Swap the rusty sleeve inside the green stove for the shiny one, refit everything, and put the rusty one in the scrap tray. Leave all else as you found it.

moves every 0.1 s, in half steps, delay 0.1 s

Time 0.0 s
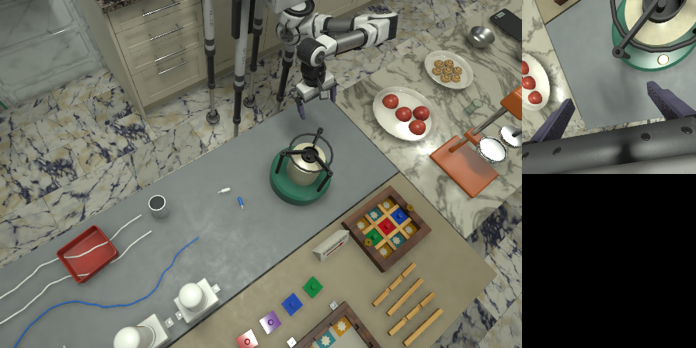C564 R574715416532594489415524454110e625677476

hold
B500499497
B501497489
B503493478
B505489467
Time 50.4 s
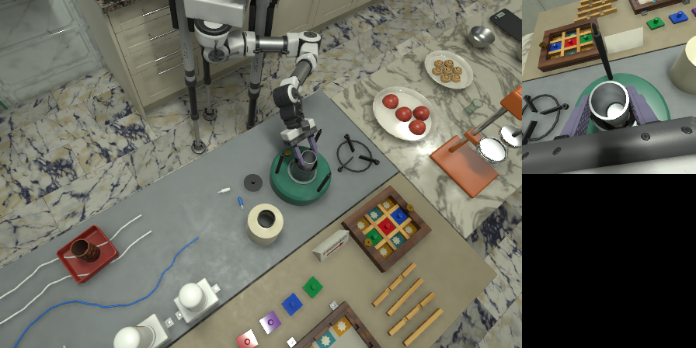C564 R568734377544565438418500442053e573718495

R500508500
R500510500
R500510500
R500510500
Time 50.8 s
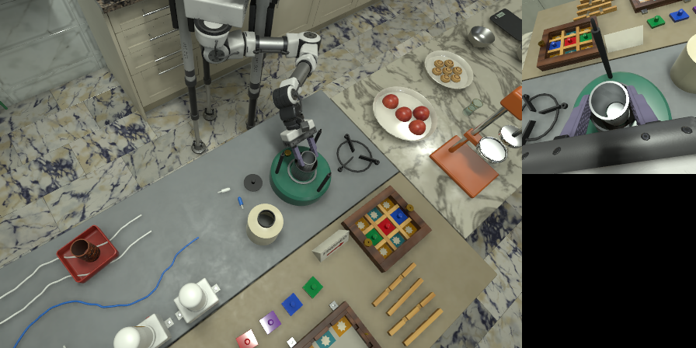C564 R568736377544565438418500442053e573719495

R500510500
R500510500e499498502
R500508500
hold
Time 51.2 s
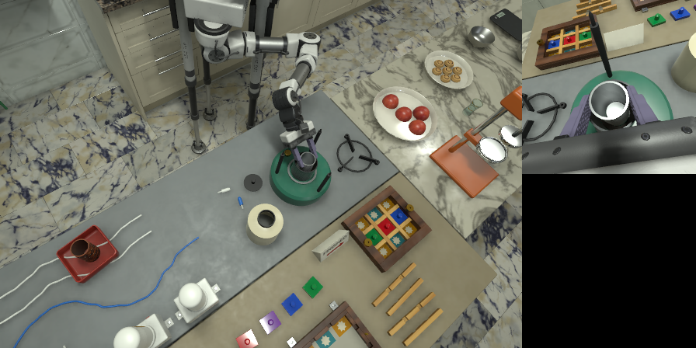C564 R568738377544565438418500442053e573720496

R500500500
hold
hold
hold
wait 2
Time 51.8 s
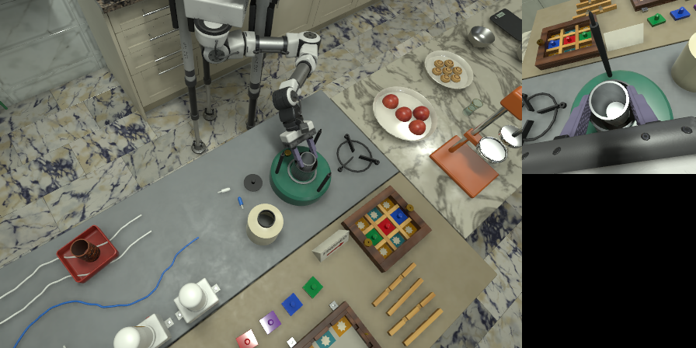C564 R568738377544565438418500442053e573720496

R500500500500500500522
hold
hold
hold
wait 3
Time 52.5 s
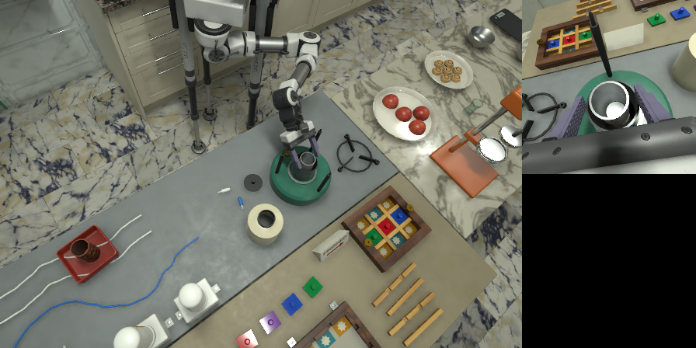C564 R568738377544565438418500442075e573719496

hold
R500490500
R500466500
R496440501
R485418501500502500500
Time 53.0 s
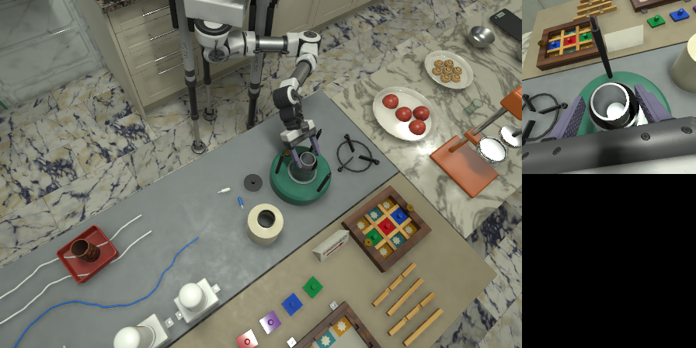C564 R568734377544565438418500442075e573718495

R466412501502502501460
R439424500502502501460
R415448500502504501460
R403474500502504501500
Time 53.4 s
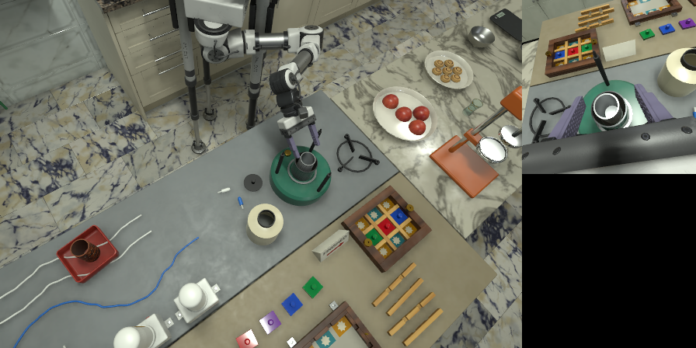C564 R560717377543565438418500443075e572707491

R398496501502504501461
R398512501502504501500
R403530500501504503500
R411550501501504503500
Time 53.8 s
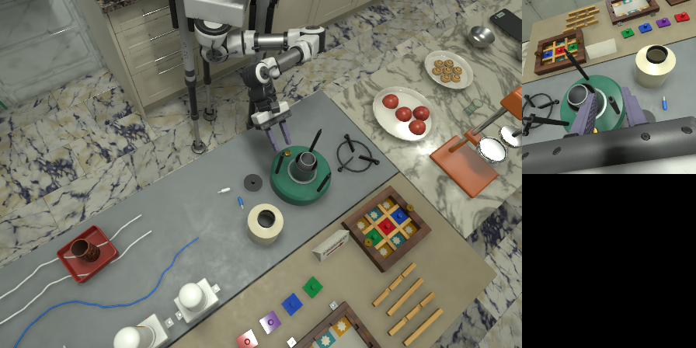C564 R539715377541566437416501446034e571700480

R425568502502504501500
R441582499
R460592499500502500500
R475600500
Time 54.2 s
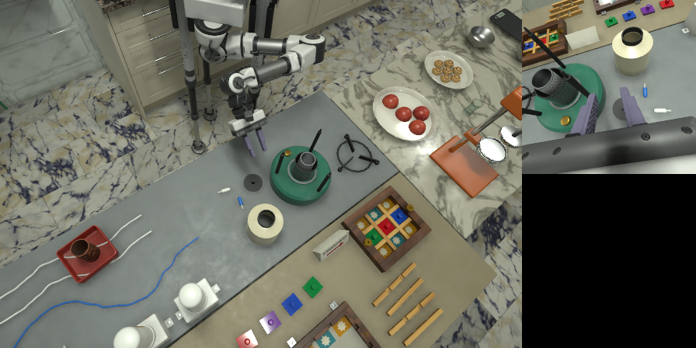C564 R522729377539567437415500448034e570701470

R487602500
R496604501e504544495
R500594500e504540499
R500572500
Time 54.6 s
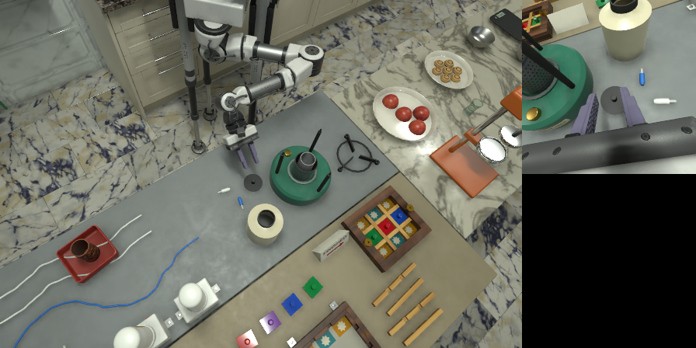C564 R519751377538567436414500448034e570711466

R500546500
R500522500
hold
hold
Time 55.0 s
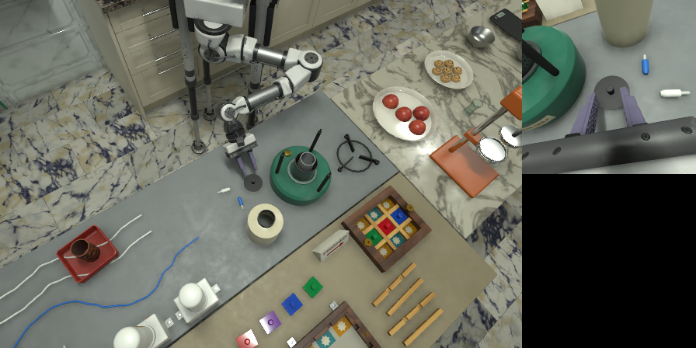C564 R519762377538567436414500448034e570716466

hold
R512520485
R521540469
R520544467
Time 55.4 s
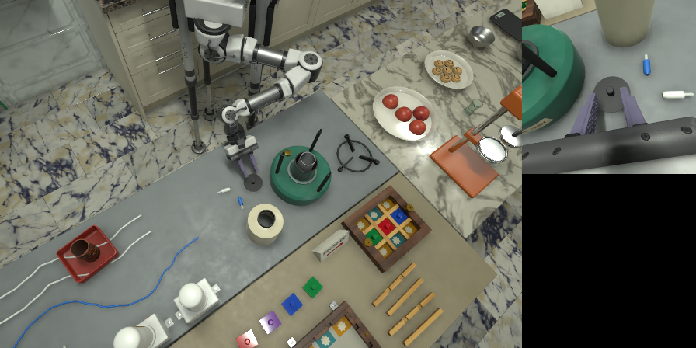C564 R520765375538567437414500449034e570717466

R515534474
R509518486
R502506494
hold
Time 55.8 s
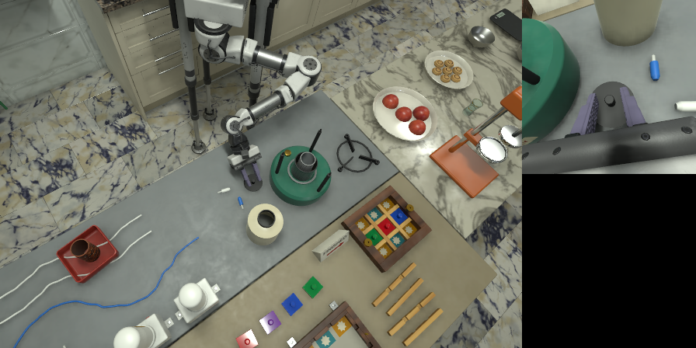C564 R523771371538567437414500449034e570721464

R500500500500500500466
hold
hold
hold
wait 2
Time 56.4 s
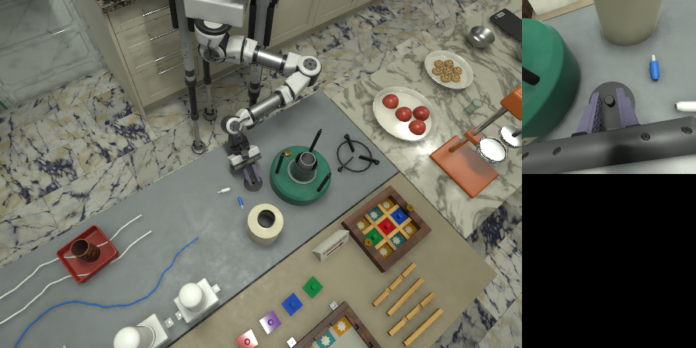C564 R523771371538567437414500449016e570721464

hold
hold
R500474500
R500444500
R499416502
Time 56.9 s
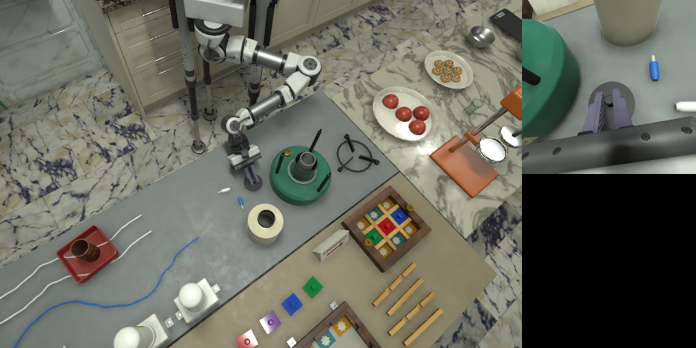C564 R523769370538567437414500449013e570720465

R497400501e499440504
R498392499
R500390500
R500390500
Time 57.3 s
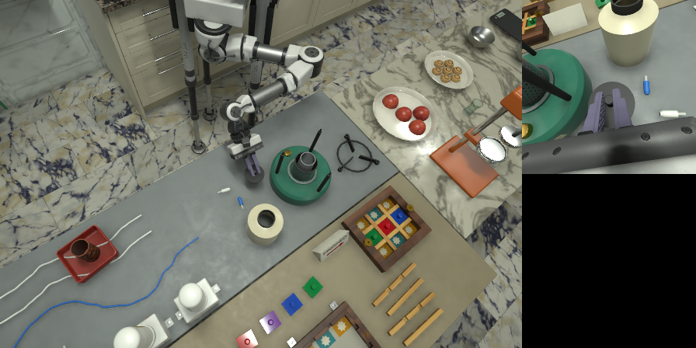C564 R523749371538567437414500449013e570709465

R502390501500500500500
R515394501
R530400504
R554412508500498500500
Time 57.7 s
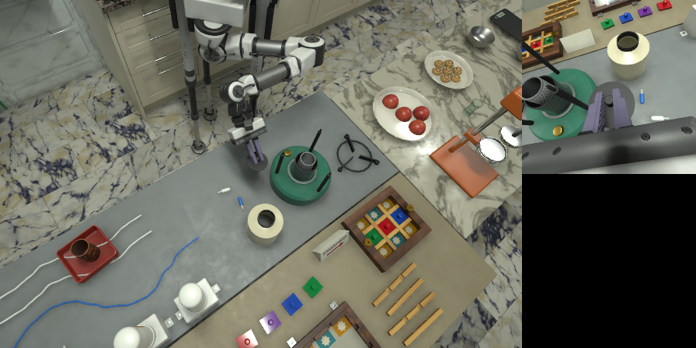C564 R524725371538568437414500448013e568698467

R573426510500496500500
R591446512500496500500
R599462513498496499500
R605480513498494499500
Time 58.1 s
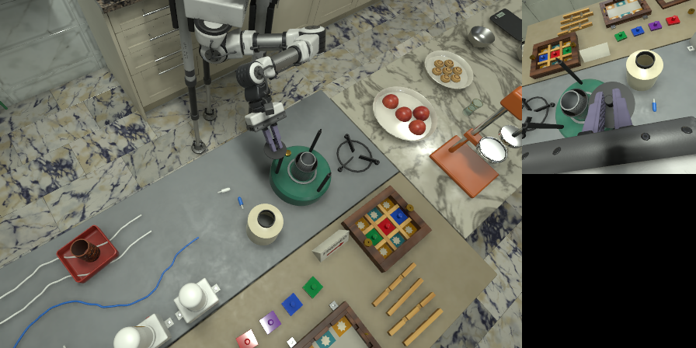C564 R539709373539568438415500447013e570695477

R605498513500494500500
R595530512500496500500
R579558510
R551580507501496498500
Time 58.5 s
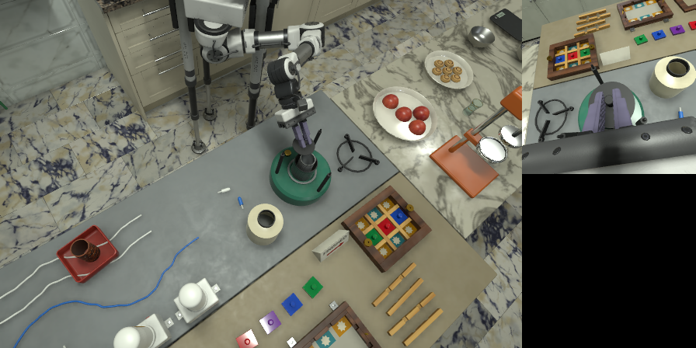C564 R561709376541568439417500444013e572702488

R524586504
R506570500
R502548501
R497524501
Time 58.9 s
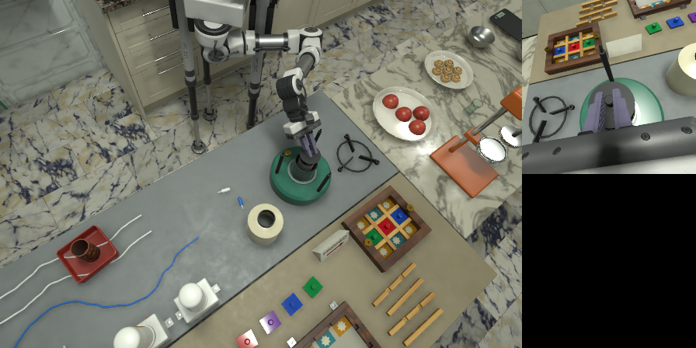C564 R568725377543567440418501443013e573712493

Re499498502
hold
hold
hold
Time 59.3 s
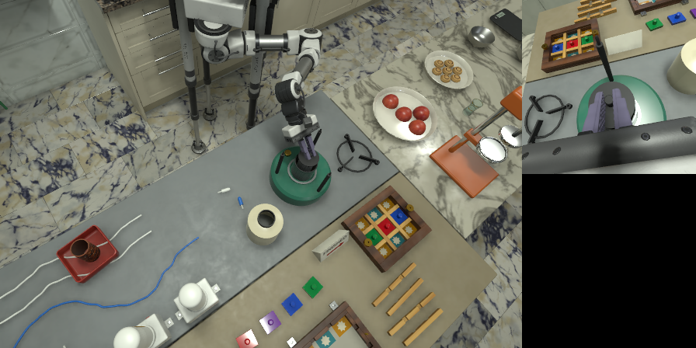C564 R568728377543567440418501443013e573713493

R500502500
R500506500
R502508501
R502508501
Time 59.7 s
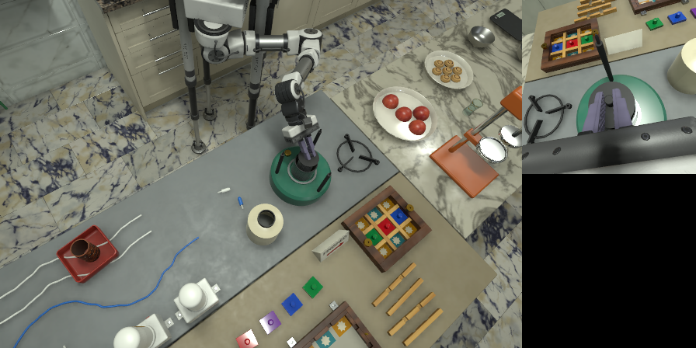C564 R568729377543567440418501443013e573713493

R500510500
R500510500
R500510500
R500508500
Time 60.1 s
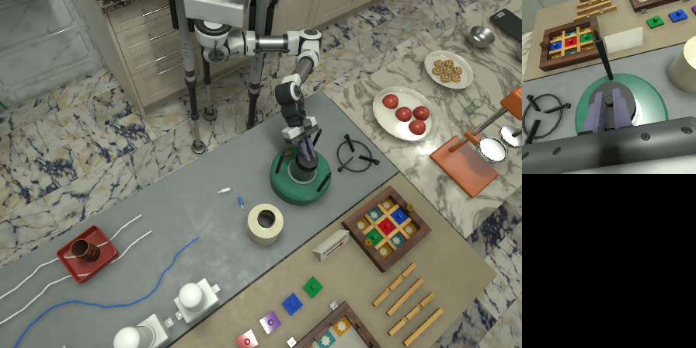C564 R568731377543567440418501443013e573715494

R500500500
hold
hold
hold
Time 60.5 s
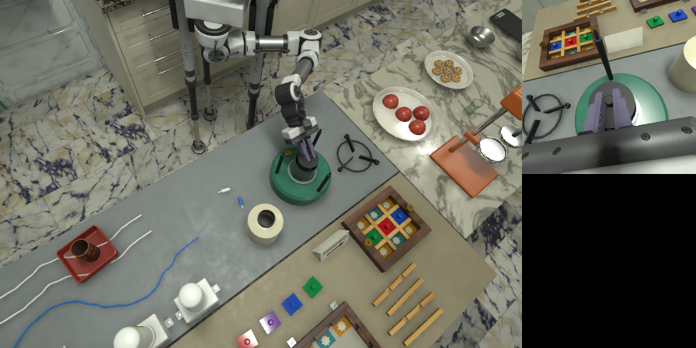C564 R568731377543567440418500443013e573715494

hold
hold
R500500500500500500521
hold
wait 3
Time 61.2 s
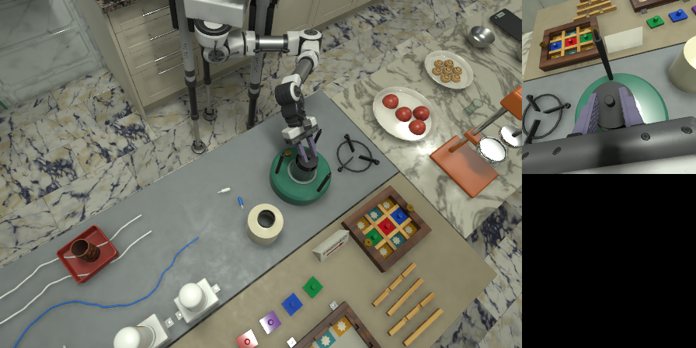C564 R568731377543567440418501443034e573715494

hold
hold
R500482500
R498456499500500500540
R493430491498502499540
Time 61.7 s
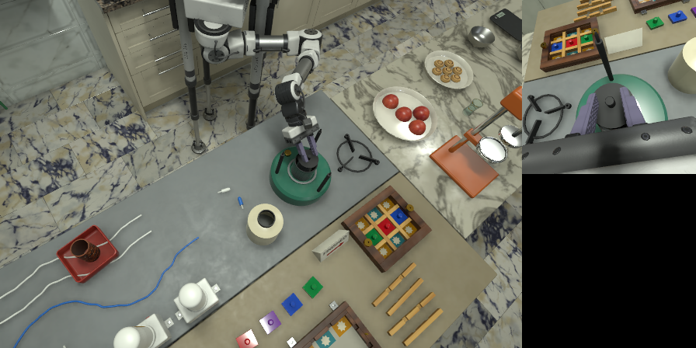C564 R568729377543567440418501443034e573714494

R481418481498502499540
R463432460500502500540
R443460438500504500540
R432490426498506499537
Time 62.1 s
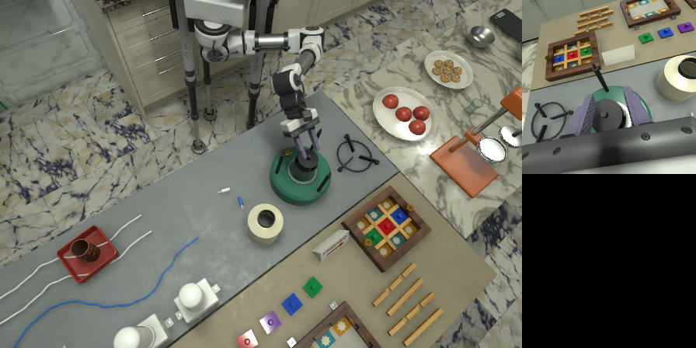C564 R562714370542567439417500444051e572705486

R431514423496506499500
R431528423496506499500
R431536423
R431538423498506499500
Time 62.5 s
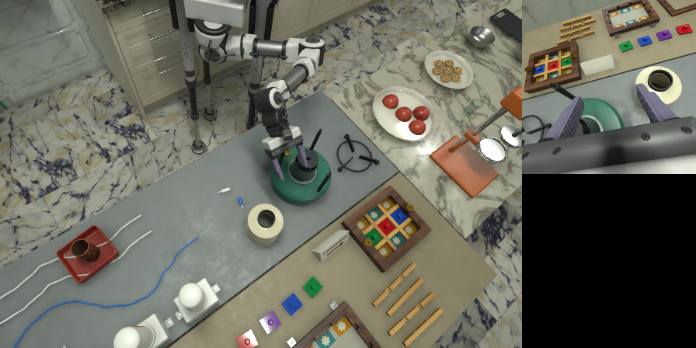C564 R547717354540566436415500447080e570702468

R433540424496506499500
R436546429496506499500
R438554434
R454556450498504499500
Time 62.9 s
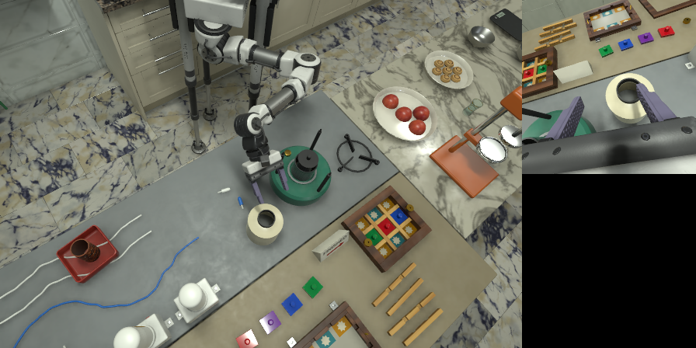C564 R533727338538564433413500451080e564704451

R474552472
R491534489
R497514497
hold
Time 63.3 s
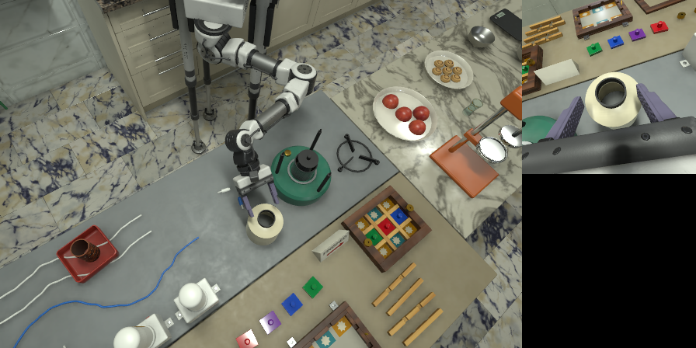C564 R528736332537564432412500452080e561709443

hold
R509518486
R516536472
R517538470
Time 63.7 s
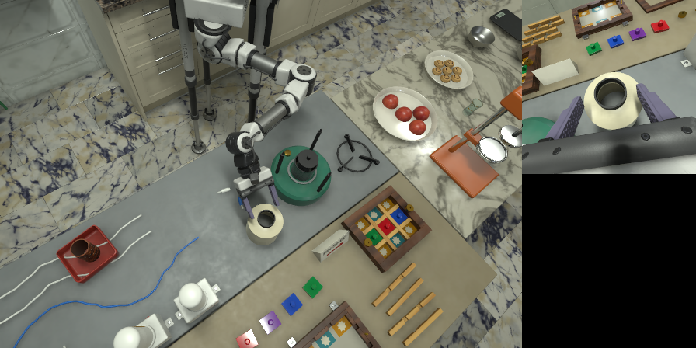C564 R529739330537564432412500452080e561710442

R514528477
R506516487
hold
R500500500
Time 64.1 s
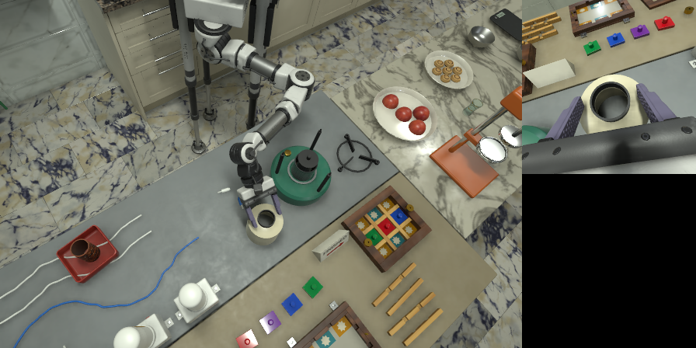C564 R531744326537564432412500452080e560714440

R500498500500500500467
R500500500
R500500500
hold
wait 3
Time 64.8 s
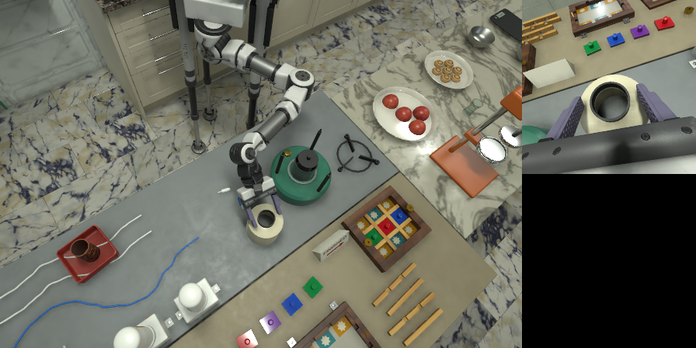C564 R531744326537564432412500452080e560714440

hold
hold
hold
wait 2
R499474502
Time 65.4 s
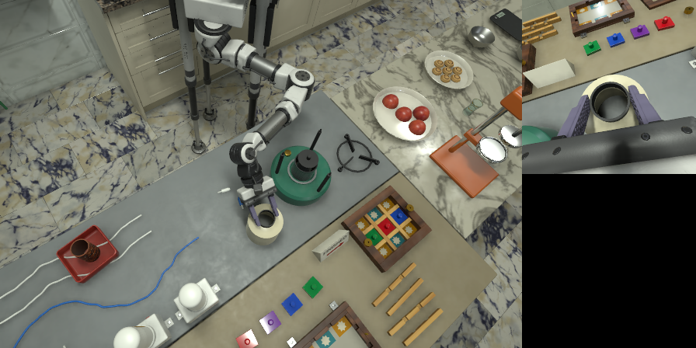C564 R531744326537564432412500452058e560714440

R501446503
R506416508
R509402516e500444513
R516396527498498499500
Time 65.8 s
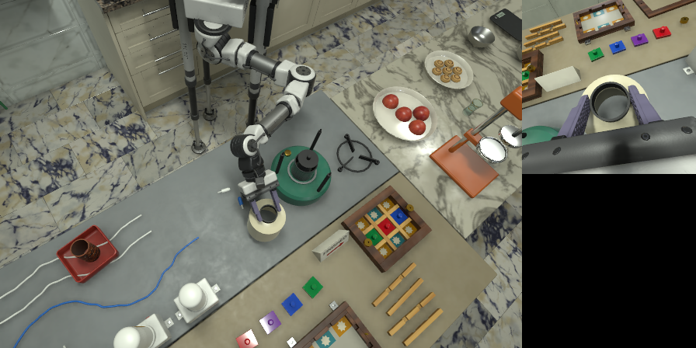C564 R532731327537564433412500452058e560709441

R524398534
R530404542500498500500
R534410548500496500500
R538416555
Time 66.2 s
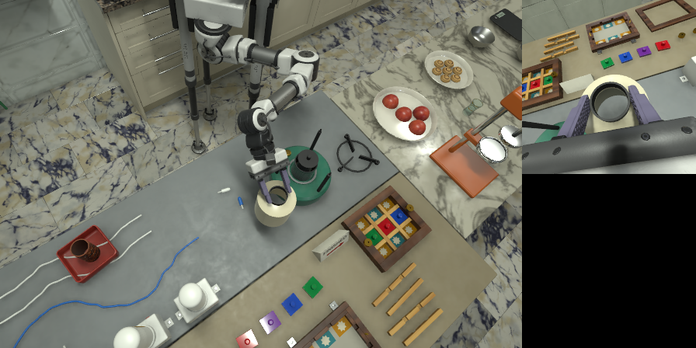C564 R538710335538564433413500451058e561698447

R543420559500496500500
R545426564500496500500
R549432568500494500500
R552438571
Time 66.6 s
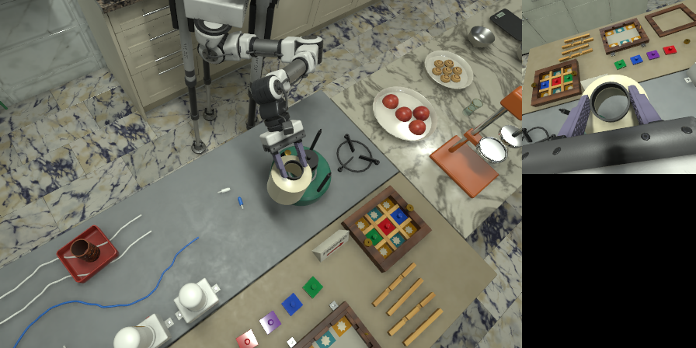C564 R547694348539564434415499448058e564691458

R553442573498496499500
R557454579498494499500
R559470580501494498500
R553504573500494500500
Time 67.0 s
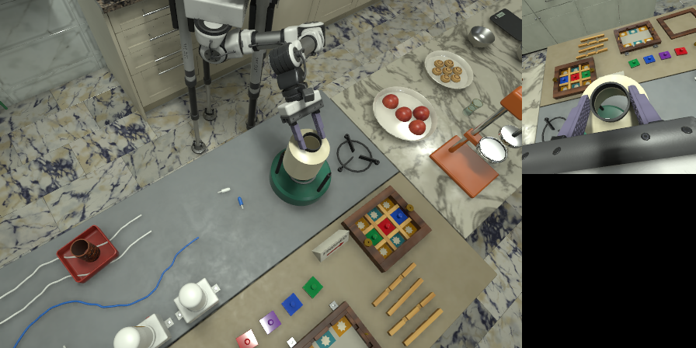C564 R559683365542564436417499445058e567688472

R544538562
R532572541500498500500
R518594521
R507606509502498501500
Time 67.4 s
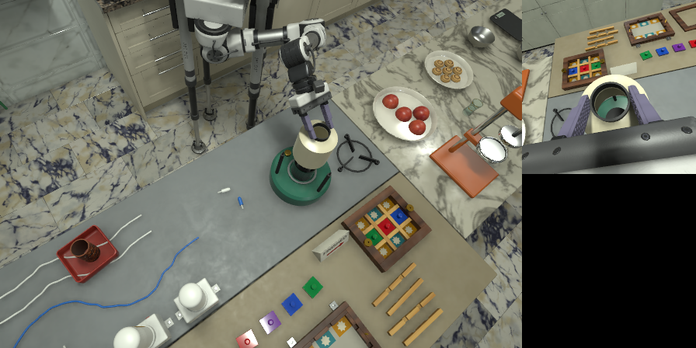C564 R567693376544564436418499443058e570696486

R501604503
R501600503
R500592500500500500500
R500568500
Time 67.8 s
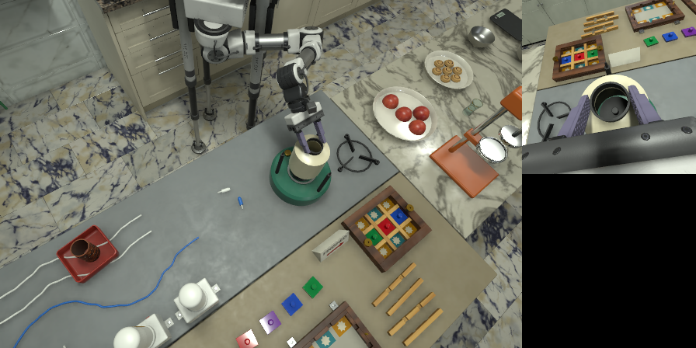C564 R568715377544564437418500442058e573709491

R499544502
R499520502
hold
hold
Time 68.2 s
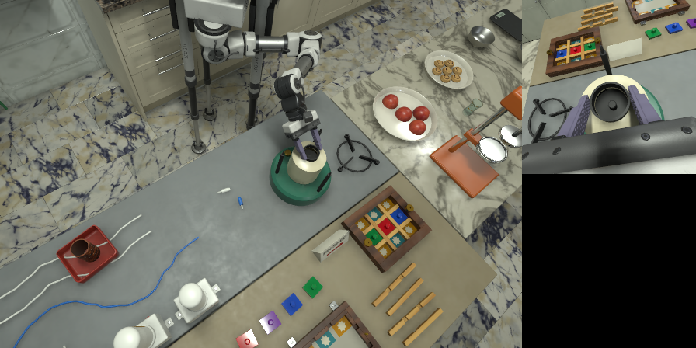C564 R568724377544564437418499442058e573716493

hold
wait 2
R500502500
R500504500
R500506500
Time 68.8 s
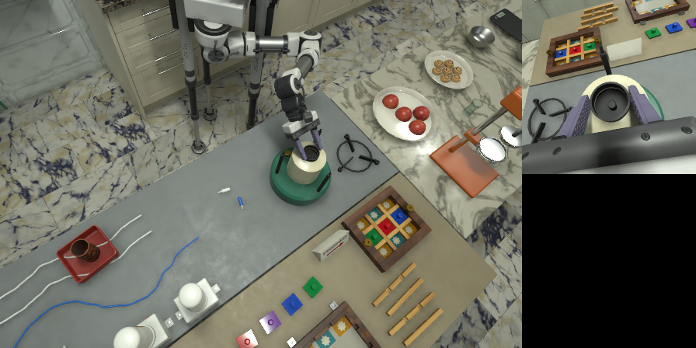C564 R568724377544564437418500442058e573716493

R499506502
R499508502
R500508500
R500506500
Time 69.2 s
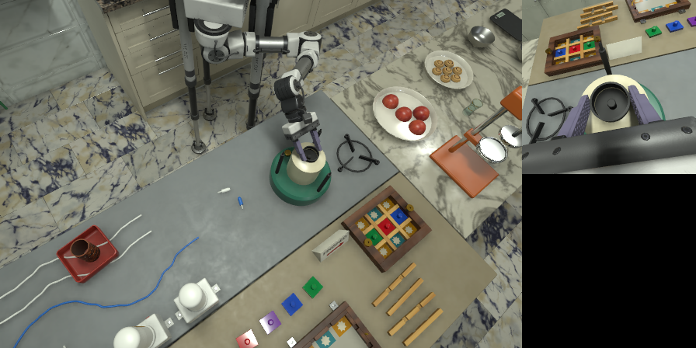C564 R568726377544564437418500442058e573717493

R499506502
hold
R500498500
hold
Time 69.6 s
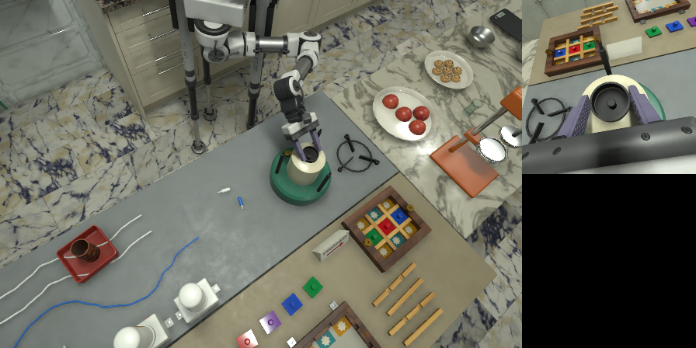C564 R568726377544564437418500442058e573717494

hold
hold
hold
hold
R500500500500500500522
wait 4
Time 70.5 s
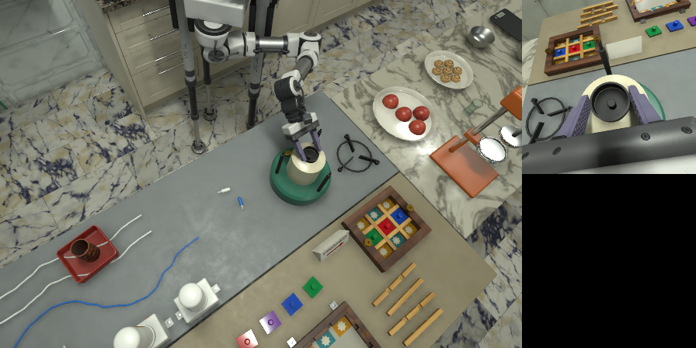C564 R568726377544564437418500442058e573717493

hold
hold
hold
R500494500
R500470500
